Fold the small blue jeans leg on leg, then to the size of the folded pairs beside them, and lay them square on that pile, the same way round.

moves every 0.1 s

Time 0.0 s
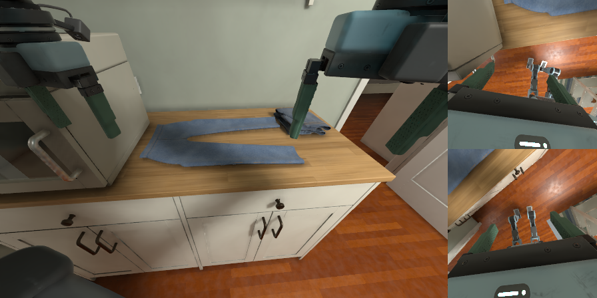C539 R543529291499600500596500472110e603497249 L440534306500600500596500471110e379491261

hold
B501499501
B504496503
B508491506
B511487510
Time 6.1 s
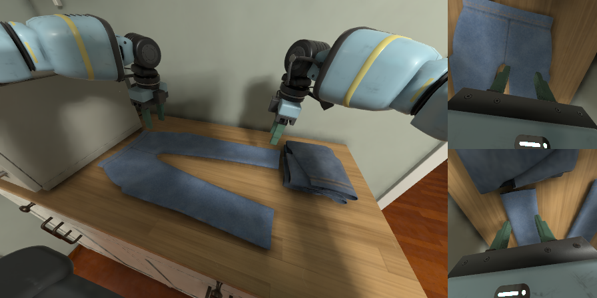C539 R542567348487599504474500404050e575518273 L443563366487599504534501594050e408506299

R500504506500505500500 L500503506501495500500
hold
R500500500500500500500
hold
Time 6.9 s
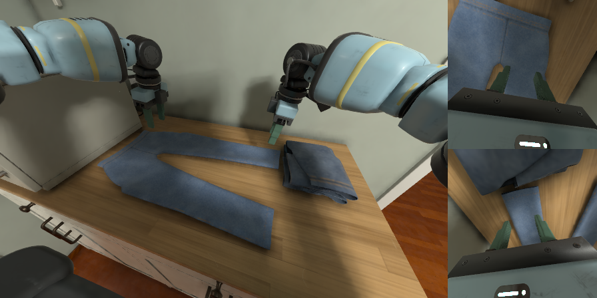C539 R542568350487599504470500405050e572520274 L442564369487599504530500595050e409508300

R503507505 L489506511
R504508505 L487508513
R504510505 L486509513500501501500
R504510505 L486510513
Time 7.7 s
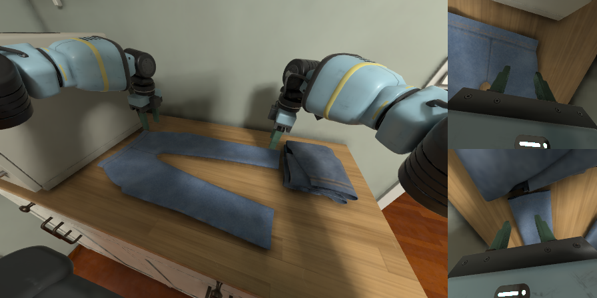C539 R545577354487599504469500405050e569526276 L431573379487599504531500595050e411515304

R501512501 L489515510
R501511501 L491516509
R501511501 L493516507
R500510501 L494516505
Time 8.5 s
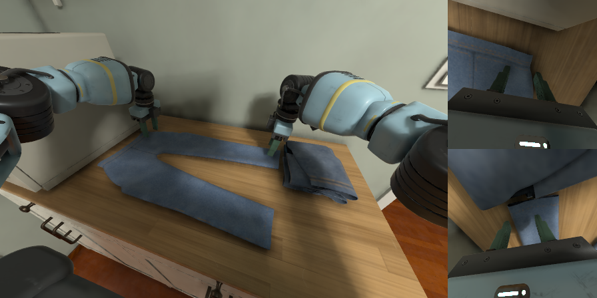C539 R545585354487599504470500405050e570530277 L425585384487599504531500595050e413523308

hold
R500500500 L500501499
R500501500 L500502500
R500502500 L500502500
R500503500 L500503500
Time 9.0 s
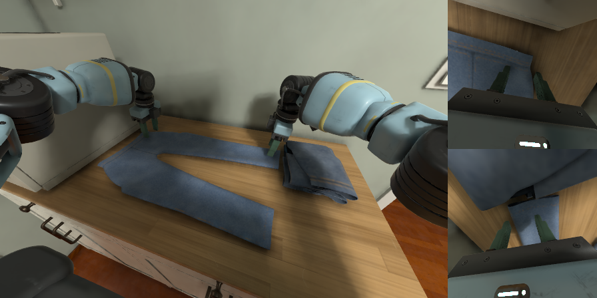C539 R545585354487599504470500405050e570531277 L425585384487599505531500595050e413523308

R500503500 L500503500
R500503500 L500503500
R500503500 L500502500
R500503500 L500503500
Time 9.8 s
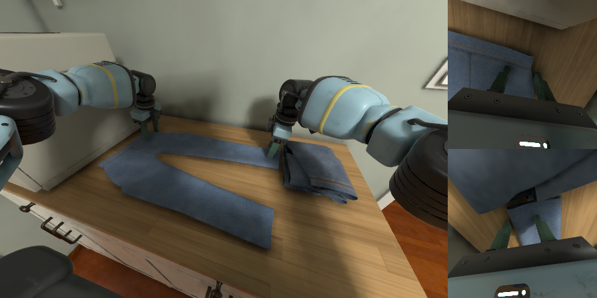C539 R545588354487599504470500405050e570532277 L425587384487599505531500595050e413524308

hold
hold
R500501500
R500502500 L500502500
R500503500
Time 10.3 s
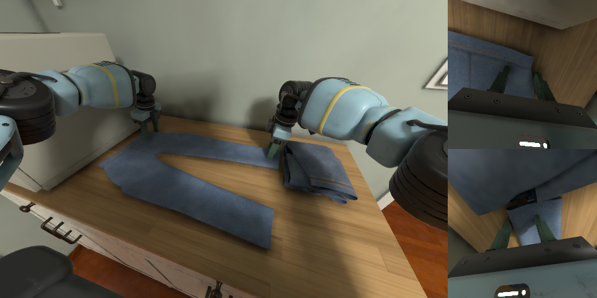C539 R545588354487599504470500405050e570532277 L425588385487599504531500595050e413524308

R500503500 L500503500
R500503501
R500503501
R500503500
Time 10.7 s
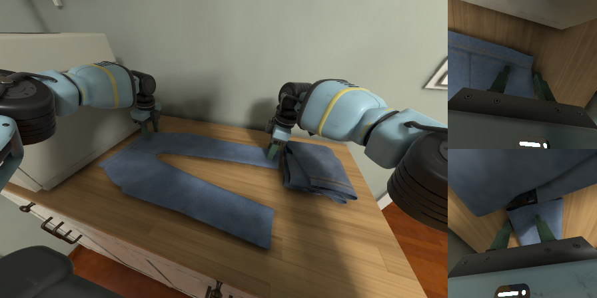C539 R545589354487599504470500405050e570533277 L425588385487599505531500595050e413524308

R500504500
hold
hold
R500503500500500500493 L500503499500500500493
R499503498 L499503497
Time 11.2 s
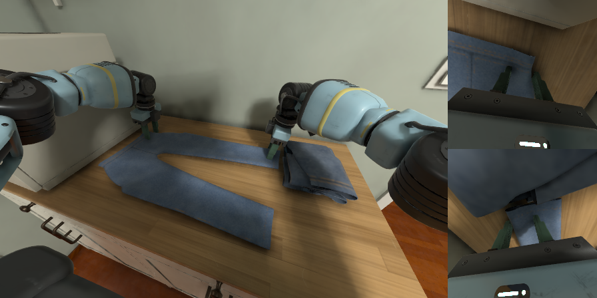C539 R545589354487599504469500405043e570533277 L426588384487599504531500595043e413524308

R499502496500500500493 L498502496500500500493
R499502495 L498502496
R498503496500500500493 L498503496500500500493
R498503495 L498502495
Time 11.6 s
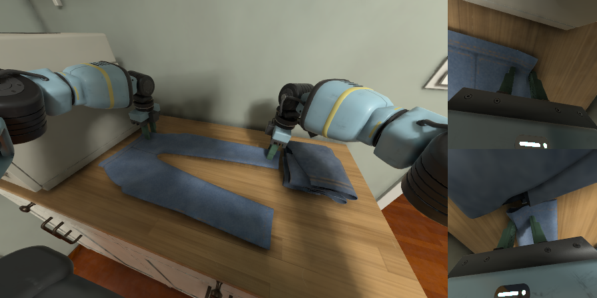C539 R545589352487599504469500405030e574531277 L425588382487599504531500595030e410523307

R498502495500500500493 L498502495500500500493
R499502495 L497503495
R499503497500500500493 L498503496500500500493
hold
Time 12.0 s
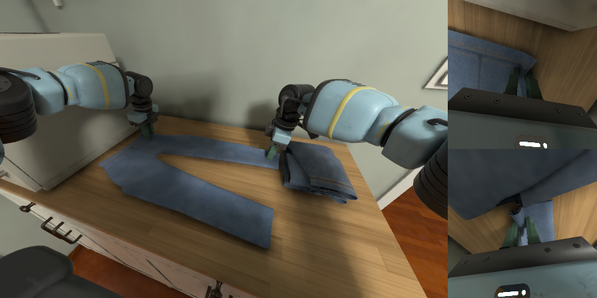C539 R544589350486599504469499405016e576530276 L424588380487599505531500595016e408522306

R500502500501500500493 L499503500500500500493
hold
R501503501500500500497 L499503500500500500497
hold
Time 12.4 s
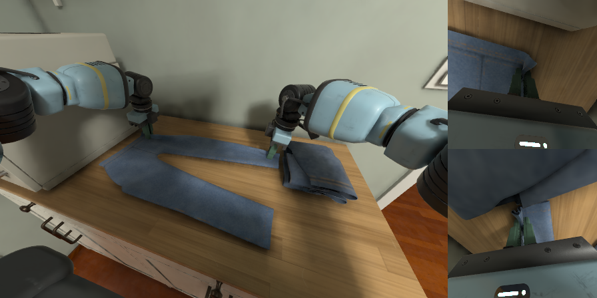C539 R544589350486599504470500405007e577530276 L424588380487599505531500595007e407522305

R500503500500500499497 L499503501500500501497
hold
hold
hold
R500499500 L499500500
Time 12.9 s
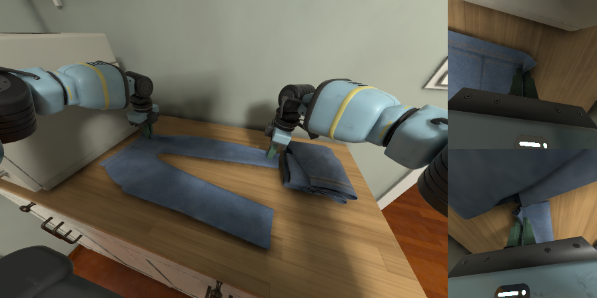C539 R544589350487599505470500405005e577530276 L424588380486599505531500595005e407522306

R500494500 L499498500
R500490499501500499500 L499495500
R500486498502500499500 L499493500501499501500
R500484497502500499500 L499491499
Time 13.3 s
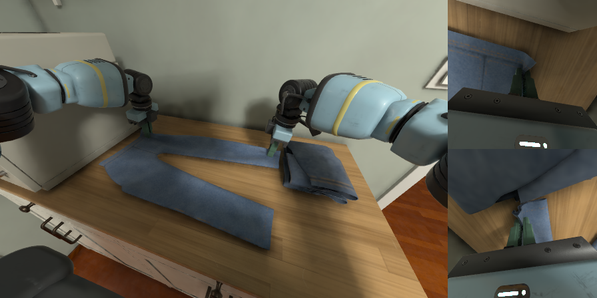C539 R544585349488599506470502405005e578527275 L424586380486599505531500595005e407521305

R499482496502500500500 L499491498501500501500
R499482495503500499500 L499490498502500501500
R498482495504500499500 L499490498502499502500
R498483494504500499500 L499490498502499502500
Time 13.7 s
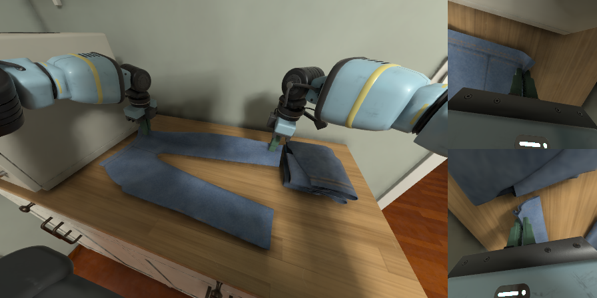C539 R543577348489599511470507405005e582521272 L424582379484598507530498595005e406518303

R498482494505500498500 L499491497502500502500
R498483494505500498500 L499491496503500502500
R498484493505500498500 L499491496503500502500
R498486493504500498500 L499492496
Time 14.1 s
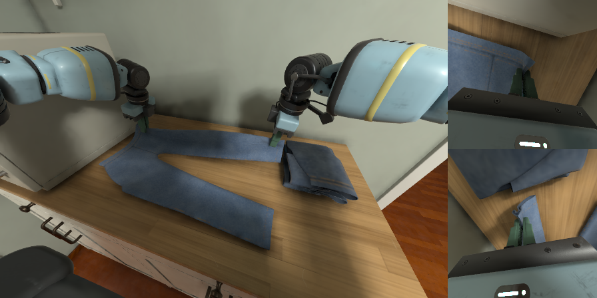C539 R542570345491598518470514406005e586515269 L424578378481598511530495595005e404515301

R498487493504500499500 L499493496502500501500
R497490493503500499500 L499495497502500501500
R498491494503500499500 L499495497502500501500
L500497498501500501500
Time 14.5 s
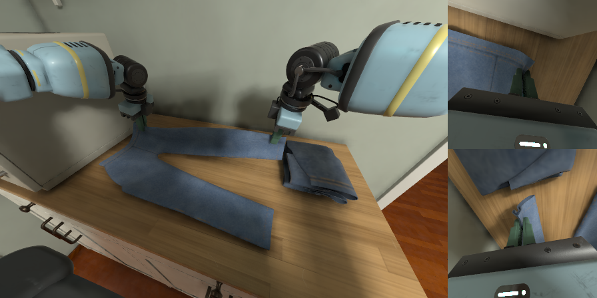C539 R541565342493597523470520407005e588511266 L423575376480597513530493595005e401513299

hold
hold
R500500500
hold
hold
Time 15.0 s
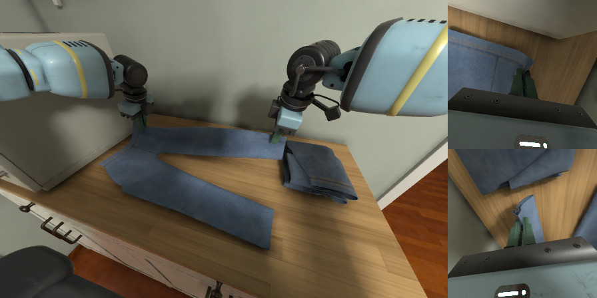C539 R541565342493597523470520407005e588511266 L423575376479597513530493595005e401512299

hold
B498500500
B488501500
B473501500
B458501500
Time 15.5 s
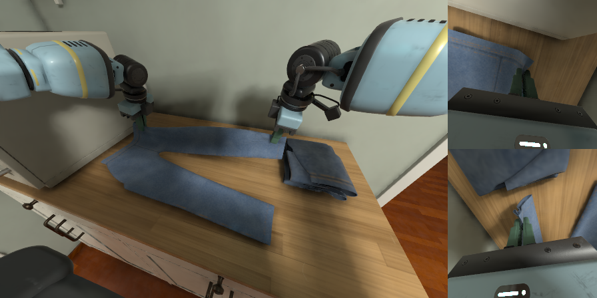C539 R541566342493597523470519407005e588510265 L423575375479597513530494595005e401512298

B449501500
L499498498 B446501500
B452501500
B462501500
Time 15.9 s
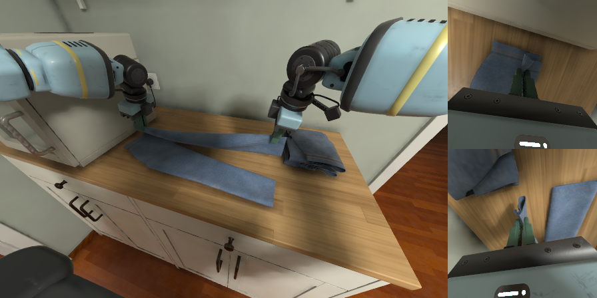C539 R541565342493597524470521407005e589511267 L423575376479597514530493595005e402513300

B477501500
hold
hold
hold
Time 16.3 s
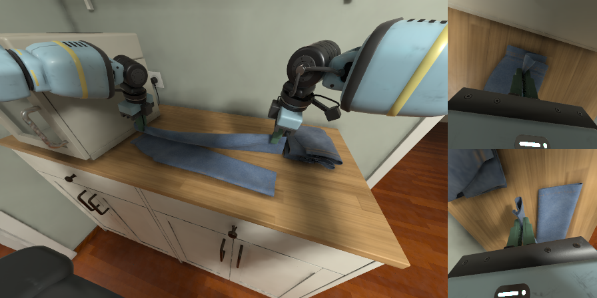C539 R541565342493597524470520407005e588511266 L423575376479597514530493595005e401512299

hold
hold
hold
hold
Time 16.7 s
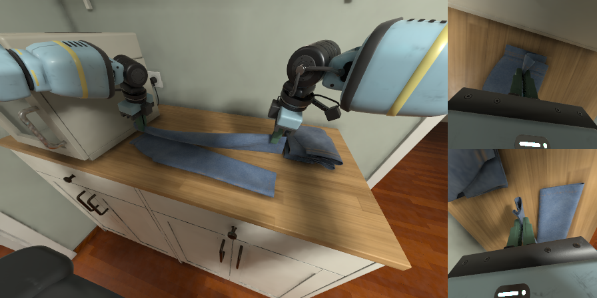C539 R541565342493597523470520407005e588511266 L423575376479597514530493595005e402512299

hold
hold
hold
hold
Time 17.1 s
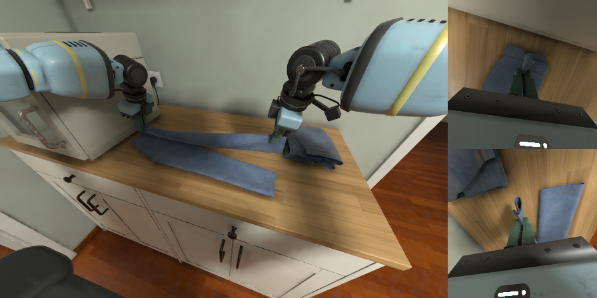C539 R541565342493597523470520407005e588511266 L423575376479597513530493595005e401512299

hold
R499501498502500500500 L500500499502500499500
R498503496503500499500 L500500499504500499500
R499503494504500498500 L499500498505500499500
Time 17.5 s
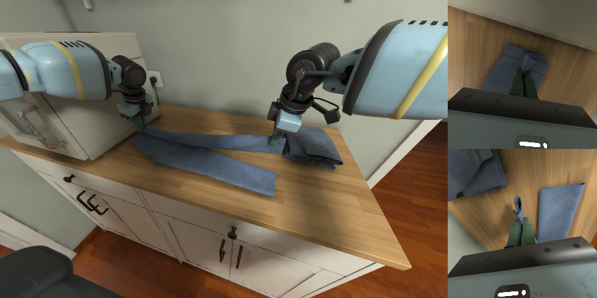C539 R540566341494596526471523407005e589510265 L423575376480597517530490595005e400512298

R499504494505500498500 L499501498506500498500
R498505494505500498500 L499502498507500498500
R497506493505500498500 L500501498507500498500
R498506492506500498500 L500502498507500498500
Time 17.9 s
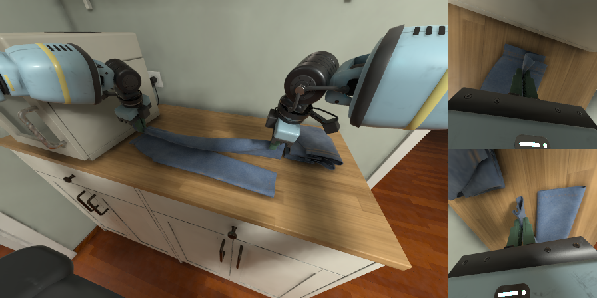C539 R539568338497594534471531410005e592508263 L423576375483595526530479593005e394512294

R498506492507500498500 L500502498508500497500
R497506491507500498500 L500502498509500497500
R496507491507500498500 L499502498509500497500
R496508490508500498500 L499503498509500497500
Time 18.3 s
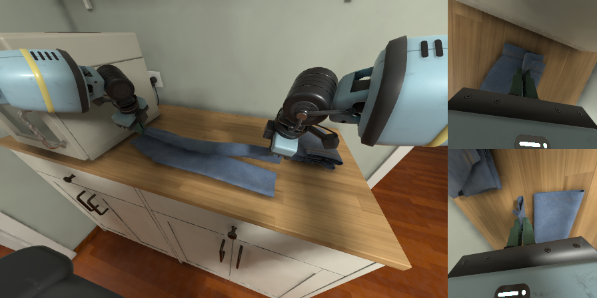C539 R538571334499590544472542414005e594506261 L423577374487591538529466590005e388513290

R497509490508500498500 L499503498509500497500
R497509490507500497500 L500503498510500497500
R496508490507500497500e501499499 L499503498510500497500
R496509490507500497500e504505501 L499503498509501497500
